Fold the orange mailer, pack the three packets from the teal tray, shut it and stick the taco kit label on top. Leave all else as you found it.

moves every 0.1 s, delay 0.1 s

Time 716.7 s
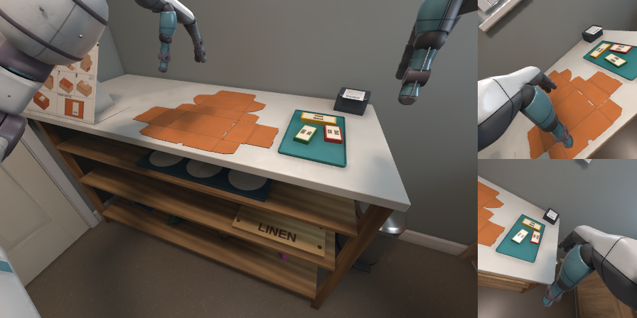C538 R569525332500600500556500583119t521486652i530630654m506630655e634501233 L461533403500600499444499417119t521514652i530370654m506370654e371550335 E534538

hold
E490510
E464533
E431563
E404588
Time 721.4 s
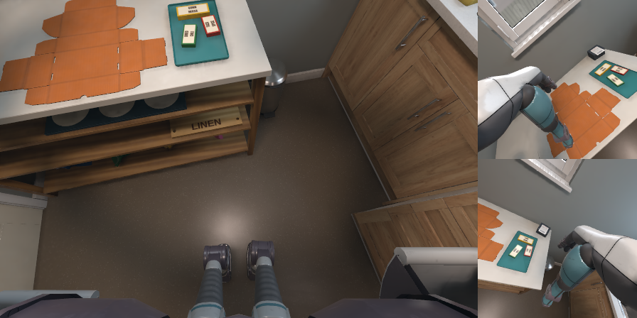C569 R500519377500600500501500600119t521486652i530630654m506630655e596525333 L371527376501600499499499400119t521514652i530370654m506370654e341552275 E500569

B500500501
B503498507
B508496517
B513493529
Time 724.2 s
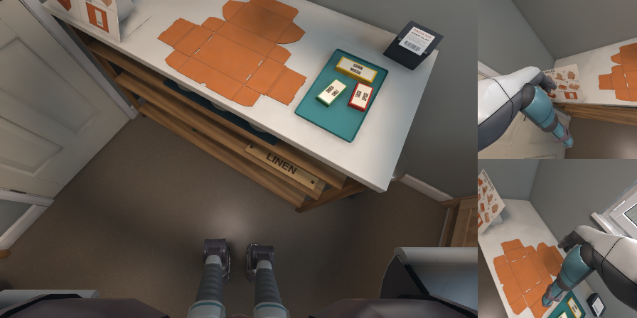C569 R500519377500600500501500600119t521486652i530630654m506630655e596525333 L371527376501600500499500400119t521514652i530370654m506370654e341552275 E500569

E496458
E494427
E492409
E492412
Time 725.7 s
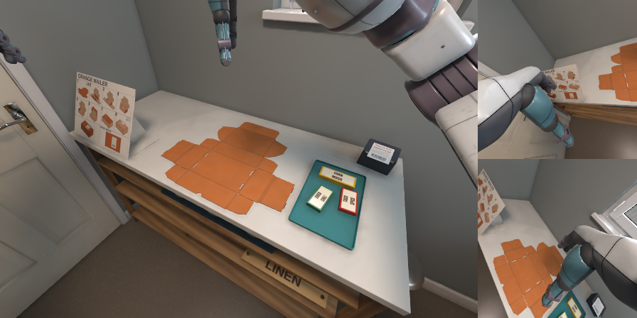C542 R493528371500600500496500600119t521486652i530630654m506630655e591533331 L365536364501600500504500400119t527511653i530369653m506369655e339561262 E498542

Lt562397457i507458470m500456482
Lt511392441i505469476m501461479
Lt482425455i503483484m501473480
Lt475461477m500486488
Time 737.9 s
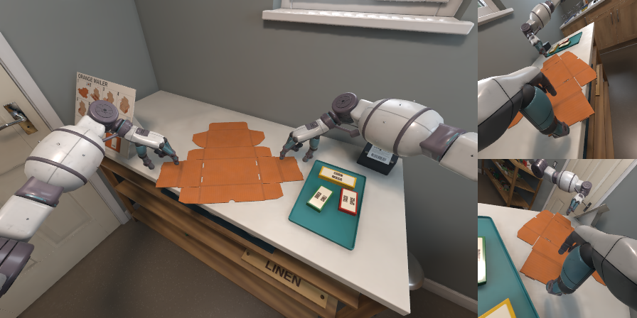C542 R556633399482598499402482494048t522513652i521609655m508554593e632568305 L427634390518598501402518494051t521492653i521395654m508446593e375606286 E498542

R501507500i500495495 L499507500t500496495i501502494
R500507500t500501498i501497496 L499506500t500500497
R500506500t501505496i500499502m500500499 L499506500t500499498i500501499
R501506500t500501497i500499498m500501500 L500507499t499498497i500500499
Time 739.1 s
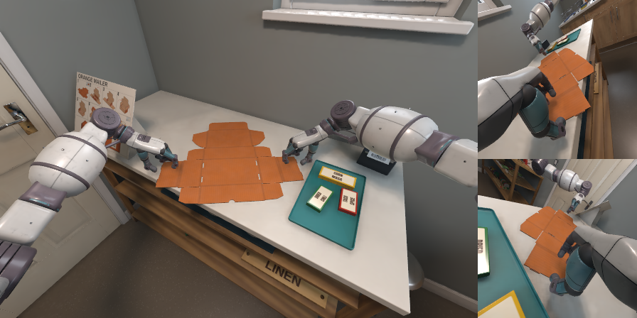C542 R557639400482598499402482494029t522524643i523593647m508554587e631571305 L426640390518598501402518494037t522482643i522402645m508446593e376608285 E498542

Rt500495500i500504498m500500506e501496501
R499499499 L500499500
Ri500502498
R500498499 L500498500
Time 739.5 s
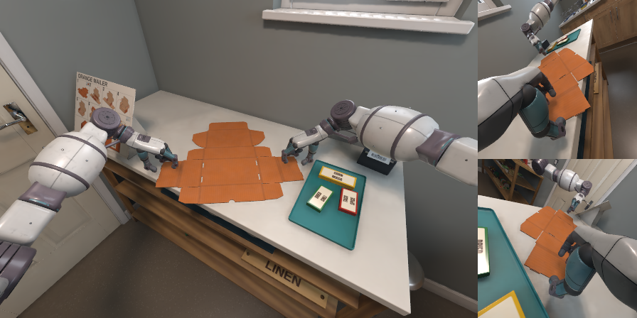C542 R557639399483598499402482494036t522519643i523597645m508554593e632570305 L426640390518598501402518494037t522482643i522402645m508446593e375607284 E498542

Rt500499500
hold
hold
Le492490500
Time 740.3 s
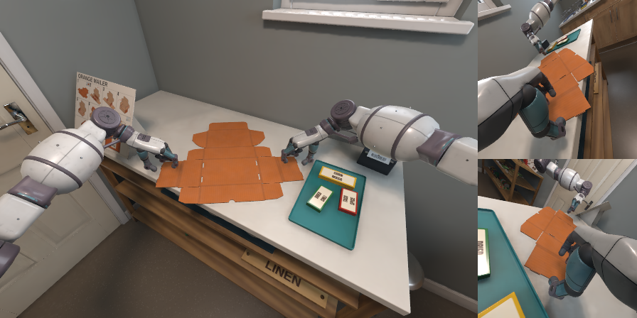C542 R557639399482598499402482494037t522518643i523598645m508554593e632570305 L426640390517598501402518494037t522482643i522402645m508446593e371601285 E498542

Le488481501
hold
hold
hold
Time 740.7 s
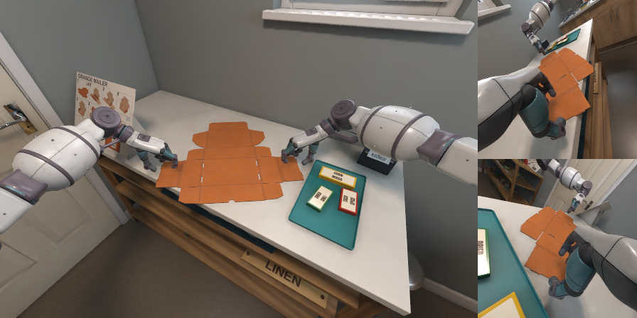C542 R557638399482598499402482494037t522518643i523598645m508554593e632570305 L426640390517598501402517494037t522482643i522402645m508446593e366594285 E498542

R500501500 L500501500
R498507501 L502506500
R496512501 L504512500500499500500e501502499
R495513501 L505512500
R495509500 L504508501
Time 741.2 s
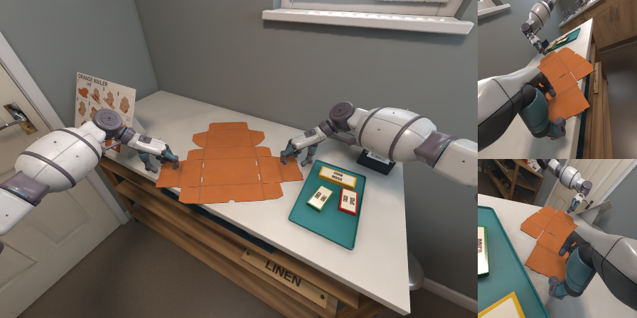C542 R556641399482598499402482494037t522518643i523598645m508554593e631571305 L427642390517598501402517494037t522482643i522402645m508446593e366595285 E498542

R495506499 L504505500
R495504499 L504503500
R494503500500499500500 L505502500t501501500
R494502500 L506500501
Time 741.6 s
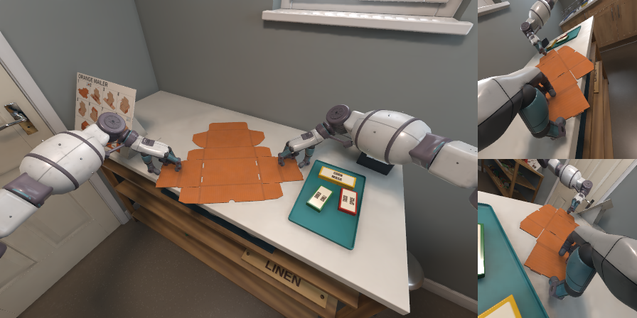C542 R555643400483598499402483494037t522518643i523598645m508554593e630573306 L428644391517598501402517493037t522481643i522402645m508446593e367596285 E498542

R495498500500500500500 L505497501
R496494500 L505492501500500500500
R494487500500500497500 L506486500500500503500
R491481499501500493500t500503499 L509481500500500507500t500497499
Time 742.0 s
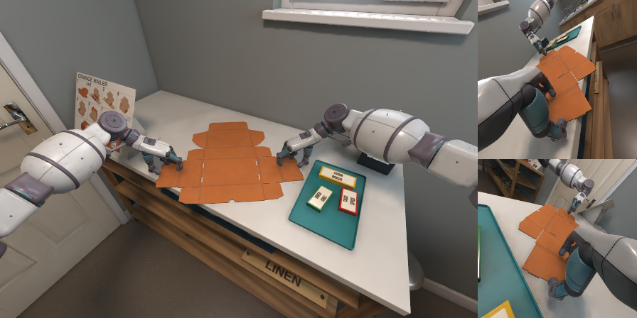C542 R553642399484599499402484494040t523515644i523598645m508554593e630572306 L430643390517599501402517493041t523485644i522402645m508446593e367595285 E498542

R486478499501500491500t500504499e498478508 L514478501500500510500t499496499
R481479498501500490500t500506498e494477511 L519479501499500510500t499494498
R475481499500499490500e489480513 L525481502499500510500
R471485498500499491500t500508497e486483515 L529484502499501509500t499493497
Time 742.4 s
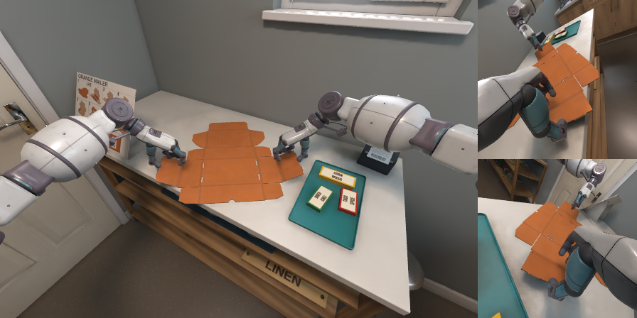C542 R549634399497600500400497494042t523514645i523598645m508554593e629564309 L434635391503600500400503493042t523486644i522402645m508446593e367590290 E498542

R468491498500500492500t499508497 L532491502499501507500t499492497
R466497498500500494500t499509497 L533497503499500506500
R467504498500499495500 L532503503499500505500t500493498e515497516
R471509499500500495500t500505499 L529508504499501505500
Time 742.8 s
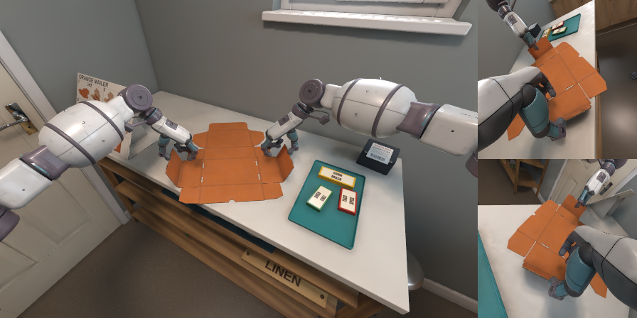C542 R538626399511599502401511494037t522518642i523598645m508554593e622557316 L445628392489599500401489493037t521481642i522401645m508446593e373586298 E498542

R478511501499500496500 L522510504499501503500
R487509501t501499501 L513508503500500501500t501502502
R501504501500500502500t500496502e502500499 L498503501500500499500t501503502
R514500501500500504500t500494503 L486499500500500496500t500505503
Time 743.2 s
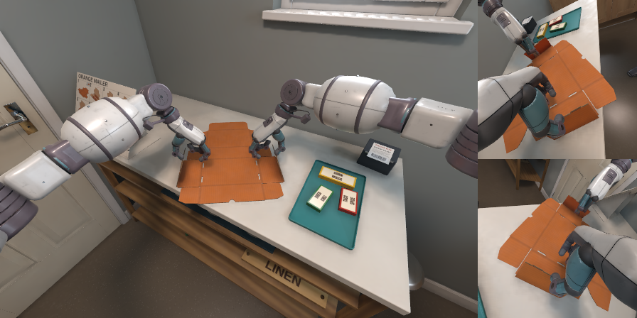C542 R529628398518598501402518494030t523525640i523598645m508554593e616555320 L454629392483598499402483494031t522476640i522401645m508446593e378584302 E498542

R523500502500500506500t500493503 L478499499500500494500t500506502
R526502502499500506500t500494503 L475502499500500494500t500505502
R527505503499500506500t500495502 L473504500500500494500t501504502
R526505503499500507500t500498501e515507488 L474503500500500493500t501502502
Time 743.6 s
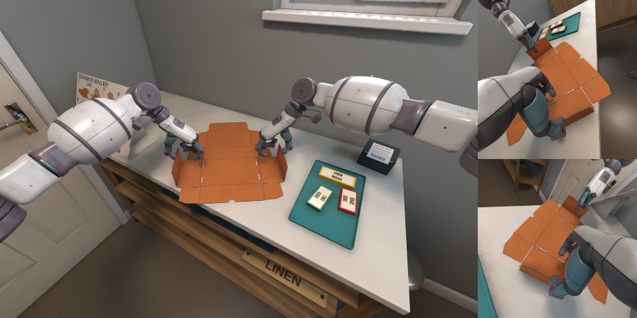C542 R536626399512599502401512494037t522518643i523598645m508554593e622556316 L447627392488599500401488494038t522482642i522401645m508446593e373585299 E498542

R522501504499500507500 L478501501500500494500
R516497507499500506500t500501500 L484496505500500494500
R503497518499500506500t500502500 L495497518500500493500t500498499
R491498532499500507500 L505498533500500492500
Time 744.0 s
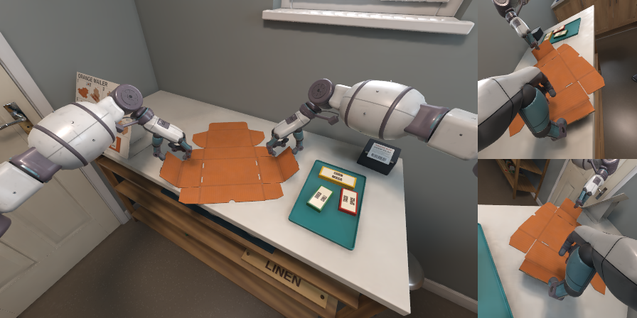C542 R545626400503600501400503494039t522516644i523598645m508554593e626559312 L438627392497600500400497494040t523484644i522401645m508446593e369586294 E498542

R483502538499500508500e466509522 L512501539500500493500e528498526
R481506537500500507500t500500499e464508521 L513505538500500493500e529497525
R482510532500500506500e463511519 L513510535501500494500
R483514528500500505500e459513518 L513515530502500495500
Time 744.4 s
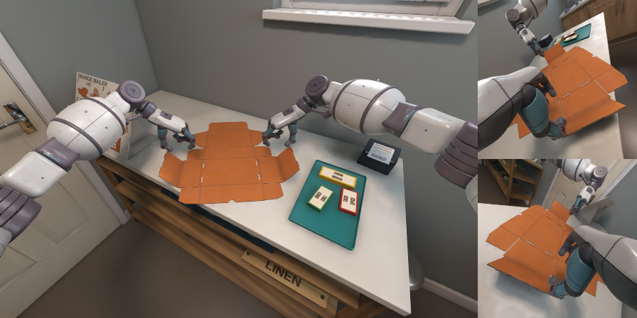C542 R539626414491600499401491493037t522518643i523598645m508554593e613563320 L442627407509600500401509494038t523482643i522401645m508446593e381585303 E498542

R483523526500500505500e456516516 L514523528501500495500
R484526524501501504500e457516514 L513525526501499496500
R490520515e472511508 L509519516
R496507505501500500500e491503502 L503506506501500500500
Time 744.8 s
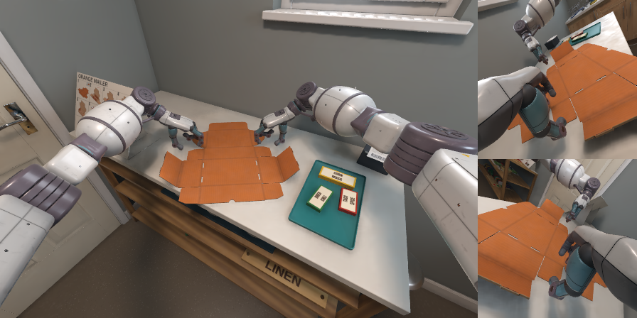C542 R531635426483599498402483494037t522518643i523598645m508554593e594569328 L448636420517598500402517493038t523482643i522401645m508446593e396586313 E498542

hold
hold
hold
hold
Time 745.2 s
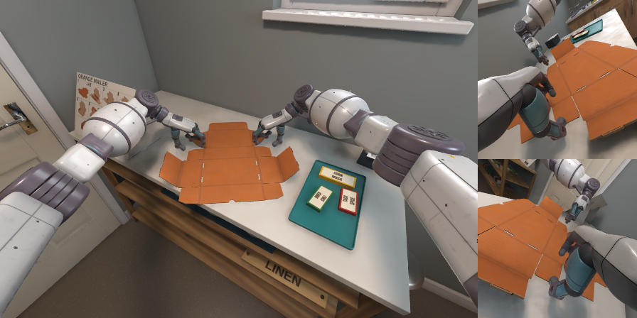C542 R530636428483598499402483494037t522518643i523598645m508554593e591570329 L449637421517598501402518494038t523482643i522401645m508446593e398586314 E498542

R500503502 L500503502
R500502502 L500502502
R500501501
hold
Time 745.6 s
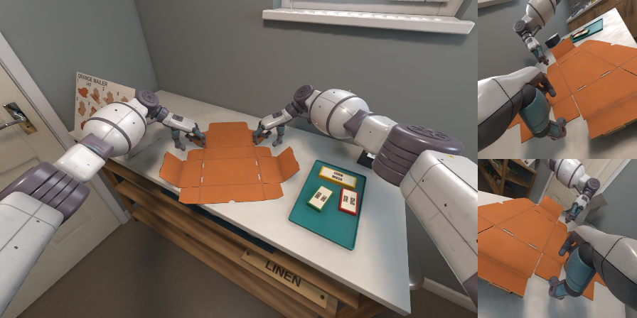C542 R530637428483599499402483494037t522518643i523598645m508554593e591570328 L449638421517598501402517494038t523482643i522401645m508446593e399586314 E498542

hold
hold
R500509500 L501509500
R498516500 L501517500
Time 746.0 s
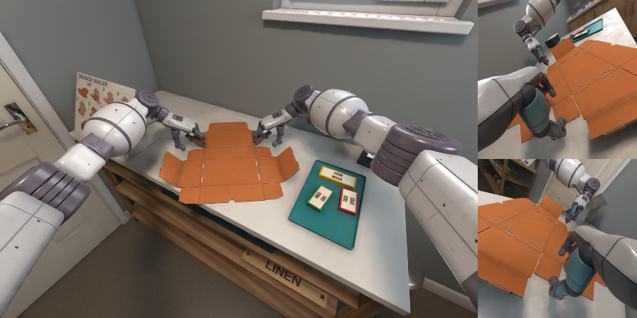C542 R530637428483599499402483494037t522518643i523598645m508554593e590570329 L449638422517598501402517494038t523482643i522401645m508446593e399586314 E498542

R497517499 L502518500
R497511500 L502511501
R497506500 L503506500
R496503499 L504503499
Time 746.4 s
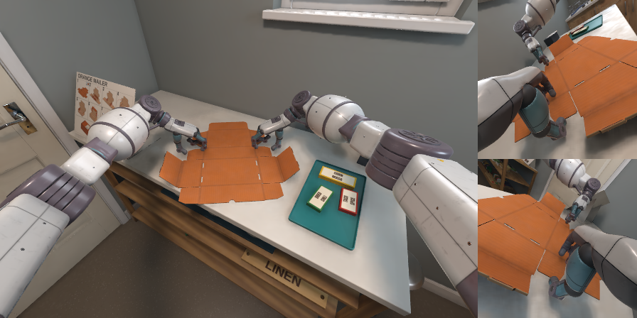C542 R529643428483599499402483494037t522518643i523598645m508554593e588573328 L450644421518598501402518494038t523482643i522401645m508446593e401588314 E498542

R494502499t500500501 L505502499
R494501500 L506501501
R495498500 L505498501
R497494500 L504493501500500500500t499500500
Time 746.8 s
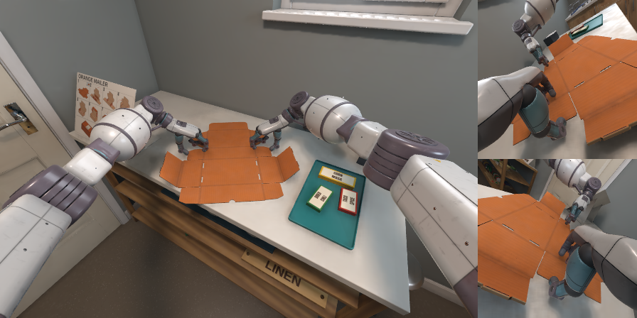C542 R527643428483599499402483494038t522517643i523598645m508554593e587574329 L452644422517599501402517494039t523483643i522401645m508446593e402589315 E498542

R495488500500500497500 L505487501500500503500t499498499
R492483499500500493500t500503499e502482504 L508482500500500507500
R487480498501499490500 L513480500500500510500t499497499
R482479498501499490500t500504499 L517481501499500510500
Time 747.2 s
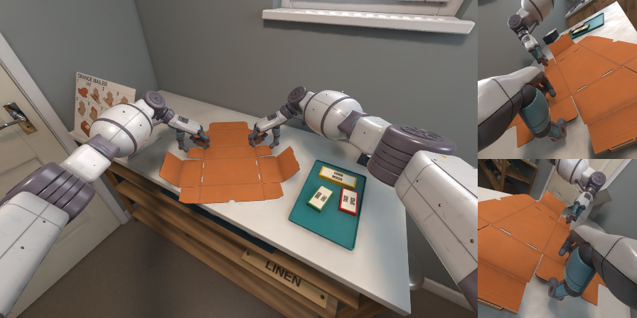C542 R526639427489599499401489494040t523515644i523598645m508554593e589570329 L453640422512599501401512493040t523485644i522401645m508446593e401586315 E498542

R477480499500500496500t500505498 L522481501499500504500t499496499
R474483499499500503500 L525482502500500497500t499495498
R473486498499500513500t500506498 L526485502501501487500t500495498e504504500
R473490498498499521500 L526489503501501479500t500495498e504513497
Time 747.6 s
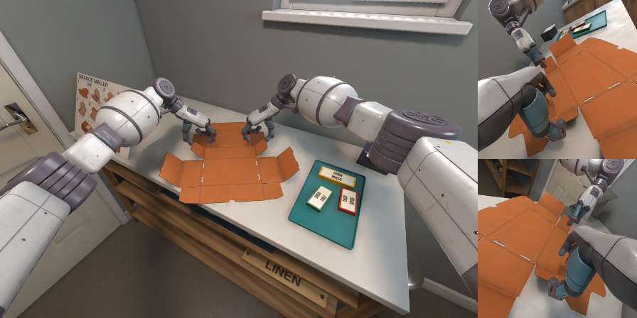C542 R519629428496600500400496494039t523516644i523598645m508554593e587563332 L460630423504600501400504493040t521484644i522401645m508446593e403582318 E498542

R480495500498500527500t500503499 L520494503501500473500t501497499e504523493
R482498500498500530500 L517496503502500470500
R486500500498500529500 L514500502502500472500t501500501
R486504499498500525500t500499501 L514504500502500476500t500501501
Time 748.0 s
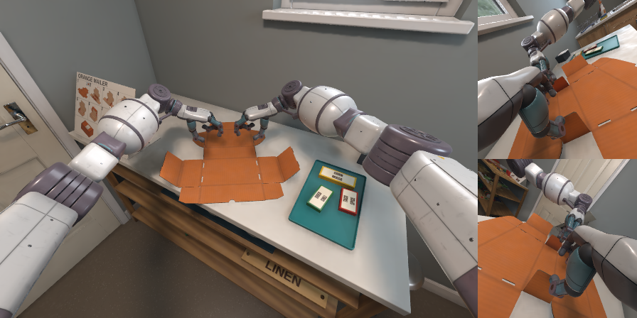C542 R508625426462592498408462494034t523521642i523598645m508554593e587573329 L471626423539592503408539494035t522479642i522401645m508446593e405589315 E498542

R489514498499500516500t500498501 L511514500501500484500t500501501
R491523498 L509523501t500501501
R494525500t500498501 L506525501t501502501
R498522500500500499500 L503522500500500501500
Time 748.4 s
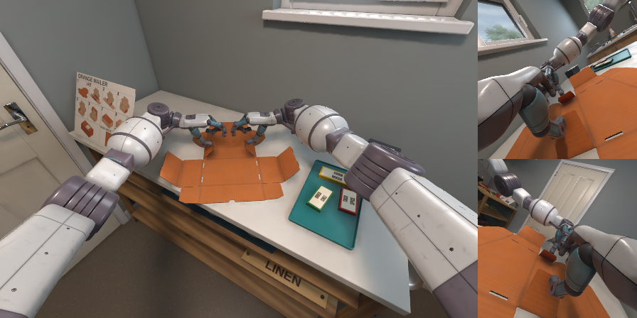C542 R502629426441580496420441494036t522520642i523598645m508554593e579584328 L477631423559580504420559495036t522480643i522401645m508446593e412597315 E498542

R499517500500500498500t500498501 L500516500500500502500
R501510500500500497500 L499509500500500503500t500502500
R505497501500500495500 L495496501500500504500
R511483503500500493500t500498500 L490483502500500506500t500503500
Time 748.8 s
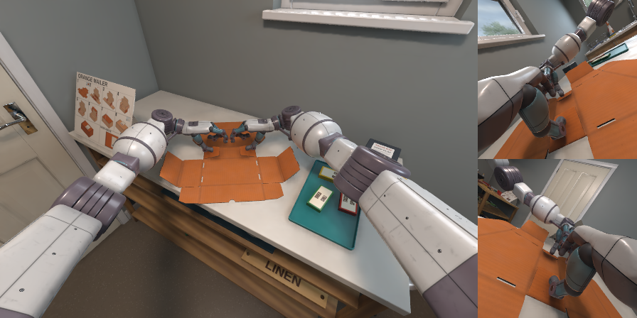C542 R502637426443582496418442494036t522519643i523598645m508554593e575585328 L477638423557582504418558495037t523481643i522401645m508446593e415598315 E498542

R516471503501500492500 L484472501499500509500e479483501
R519466501501500490500 L480467498499500510500e475480500
R520472496501500490500 L480472493499500510500t500499500
R518480491501500490500t500501500 L483481488499500510500
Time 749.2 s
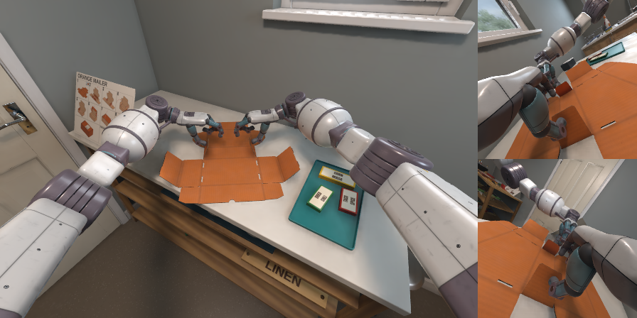C542 R508627427454588497412453494038t522517643i523598645m508554593e584578328 L471627423547588503412547494039t523483643i522401645m508446593e407592315 E498542

R521491484500500490500 L482491481499500510500
R524491480500500491500 L479492476499500509500
R527494475500500492500e543489484 L477494472499500508500
R527496470500500493500e544490481 L478497467499500507500
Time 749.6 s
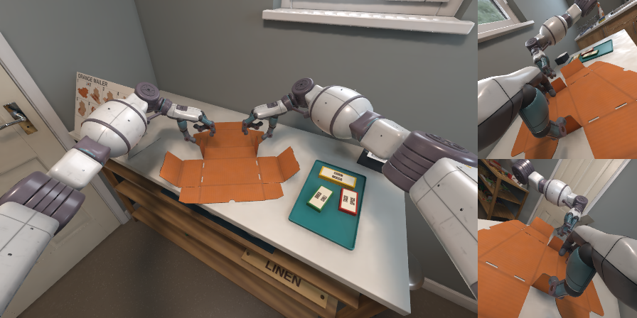C542 R518621421468595498406467494037t523518643i523598645m508554593e600573324 L462622416533594503406533494038t523482643i522401645m508446593e394590310 E498542

R524498460500500494500e548493475 L482499459499500507500
R519500451500500494500e549495470 L488501449499500506500e458504465
R514501442500499495500e548495467 L494502440499501505500e457505460
R509502437500499496500e545494465 L498502436499501504500e460505458
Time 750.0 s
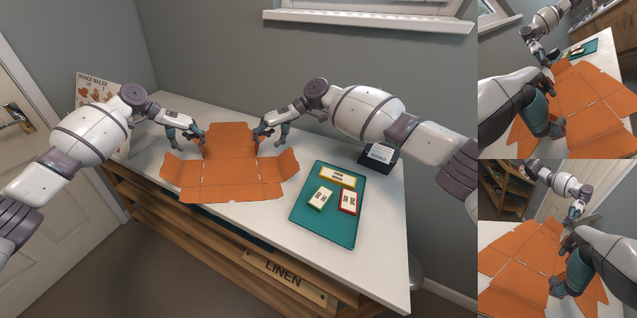C542 R529620404478598499403478494037t523518643i523598645m508554593e621569313 L453621398522598502403522493038t523482643i522401645m508446593e376592297 E498542

R507504438499500497500e540496466 L500504438e465504460
R507506444e533498468 L501506444499500501500
R506514453e526502472 L501514453
R505520463e519505477 L500520463
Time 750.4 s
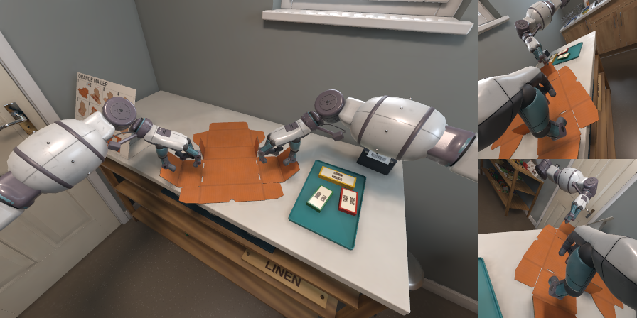C542 R533622378483599500402483494037t523518643i523598645m508554593e639567299 L453623372517599502402517493038t523482643i522401645m508446593e360593279 E498542

R503523480e509508487 L500524479
R501522495e500508497 L500522494
R499523501 L500522501
R499522501 L500522502
